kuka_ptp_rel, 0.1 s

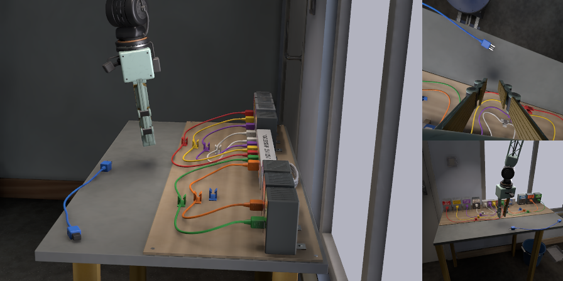R joints -42 46 119 -27 7 56, 575 460 887, 14 5 -99, -22 98 2, 35. Torso joints 222. Base. Camera 820 -1160 1330, -4 96 -27, 100 5 3

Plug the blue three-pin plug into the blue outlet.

PTP_REL {A1 0.46, A2 -0.17, A3 0.51, A4 6.91, A5 -0.32, A6 -9.85}
GRIP(35.5)
